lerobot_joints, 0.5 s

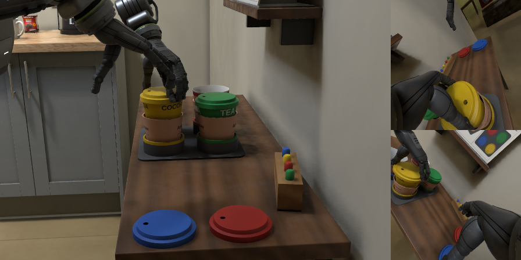R joints 130 88 -118 131 -100 65 -148, 429 -300 202, 0 0 -100, 97 26 0, 81, tips 13 -21 98, 18 99 98, 3 99 100, -10 99 97, -24 97 79. L joints 103 22 -106 108 72 -45 44, 474 -65 136, 0 -1 -100, -61 79 -1, 81, tips 13 13 102, 18 -88 104, 3 -90 105, -11 -88 103, -24 -84 87. Torso joints 663. Base. Camera 472 -1075 370, 7 95 -30, 100 -8 -1
{"right_j1.pos": 129.7, "right_j2.pos": 87.6, "right_j3.pos": -118.1, "right_j4.pos": 131.4, "right_j5.pos": -100.0, "right_j6.pos": 65.2, "right_j7.pos": -148.1, "right_grip.pos": 100, "right_thumb_x.pos": 12.9, "right_thumb_y.pos": -20.5, "right_thumb_z.pos": 98.1, "right_index_x.pos": 17.8, "right_index_y.pos": 99.1, "right_index_z.pos": 98.4, "right_middle_x.pos": 2.9, "right_middle_y.pos": 98.9, "right_middle_z.pos": 99.8, "right_ring_x.pos": -10.4, "right_ring_y.pos": 99.4, "right_ring_z.pos": 96.5, "right_little_x.pos": -23.7, "right_little_y.pos": 96.8, "right_little_z.pos": 79.0, "left_j1.pos": 102.6, "left_j2.pos": 22.1, "left_j3.pos": -106.0, "left_j4.pos": 107.9, "left_j5.pos": 72.2, "left_j6.pos": -45.4, "left_j7.pos": 43.8, "left_grip.pos": 100, "left_thumb_x.pos": 12.7, "left_thumb_y.pos": 13.1, "left_thumb_z.pos": 102.3, "left_index_x.pos": 17.9, "left_index_y.pos": -88.3, "left_index_z.pos": 104.4, "left_middle_x.pos": 3.2, "left_middle_y.pos": -90.1, "left_middle_z.pos": 105.3, "left_ring_x.pos": -10.6, "left_ring_y.pos": -88.3, "left_ring_z.pos": 102.7, "left_little_x.pos": -23.6, "left_little_y.pos": -84.0, "left_little_z.pos": 87.4, "t1.pos": 662.6, "forward.pos": 0.0, "left.pos": 0.0, "turn_left.pos": 0.0}

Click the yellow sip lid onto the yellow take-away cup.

{"right_j1.pos": 129.6, "right_j2.pos": 87.6, "right_j3.pos": -118.2, "right_j4.pos": 131.4, "right_j5.pos": -100.0, "right_j6.pos": 65.1, "right_j7.pos": -148.1, "right_grip.pos": 100, "right_thumb_x.pos": 12.9, "right_thumb_y.pos": -20.7, "right_thumb_z.pos": 98.0, "right_index_x.pos": 17.9, "right_index_y.pos": 99.4, "right_index_z.pos": 98.0, "right_middle_x.pos": 3.0, "right_middle_y.pos": 98.7, "right_middle_z.pos": 100.3, "right_ring_x.pos": -10.8, "right_ring_y.pos": 98.5, "right_ring_z.pos": 97.2, "right_little_x.pos": -23.7, "right_little_y.pos": 97.1, "right_little_z.pos": 79.1, "left_j1.pos": 100.4, "left_j2.pos": 21.9, "left_j3.pos": -107.0, "left_j4.pos": 108.1, "left_j5.pos": 68.6, "left_j6.pos": -44.7, "left_j7.pos": 45.5, "left_grip.pos": 96, "left_thumb_x.pos": 12.7, "left_thumb_y.pos": 14.0, "left_thumb_z.pos": 102.3, "left_index_x.pos": 17.8, "left_index_y.pos": -89.5, "left_index_z.pos": 104.3, "left_middle_x.pos": 3.3, "left_middle_y.pos": -91.3, "left_middle_z.pos": 105.2, "left_ring_x.pos": -10.6, "left_ring_y.pos": -89.3, "left_ring_z.pos": 102.6, "left_little_x.pos": -23.7, "left_little_y.pos": -85.0, "left_little_z.pos": 87.5, "t1.pos": 662.5, "forward.pos": 0.0, "left.pos": 0.1, "turn_left.pos": 0.0}
